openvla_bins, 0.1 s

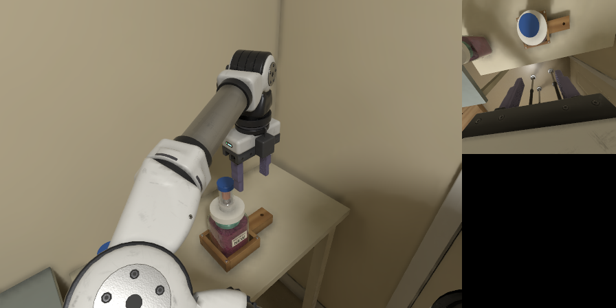R 44 48 573, 4 82 57, 76 -40 51, 64. Camera 688, -4 -83 -56

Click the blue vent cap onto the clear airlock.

128 128 128 128 128 128 148
